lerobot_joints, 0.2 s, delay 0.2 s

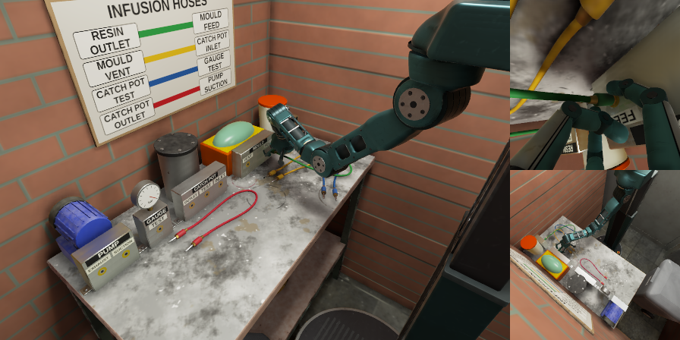R joints 17 34 73 -23 -107 -22, 605 -223 49, 54 -31 -79, 84 18 51, 38, tips 0 30 106, 23 13 152, -23 13 152. Torso joints 710. Base. Camera -16 649 705, 53 -63 -57, -77 -64 0
{"j1.pos": 16.9, "j2.pos": 34.1, "j3.pos": 73.3, "j4.pos": -23.1, "j5.pos": -107.4, "j6.pos": -21.7, "grip.pos": 26, "thumb_x.pos": 0.0, "thumb_y.pos": 29.7, "thumb_z.pos": 106.5, "index_x.pos": 22.6, "index_y.pos": 13.0, "index_z.pos": 151.9, "middle_x.pos": -23.1, "middle_y.pos": 13.3, "middle_z.pos": 151.9, "t1.pos": 709.5, "forward.pos": 0.0, "left.pos": 0.0, "turn_left.pos": 0.0}

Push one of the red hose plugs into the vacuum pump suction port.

{"j1.pos": 16.5, "j2.pos": 29.5, "j3.pos": 84.0, "j4.pos": -22.8, "j5.pos": -108.3, "j6.pos": -23.0, "grip.pos": 25, "thumb_x.pos": 0.0, "thumb_y.pos": 29.6, "thumb_z.pos": 107.1, "index_x.pos": 22.5, "index_y.pos": 12.5, "index_z.pos": 152.3, "middle_x.pos": -22.5, "middle_y.pos": 13.4, "middle_z.pos": 152.0, "t1.pos": 709.5, "forward.pos": 0.0, "left.pos": 0.0, "turn_left.pos": 0.0}
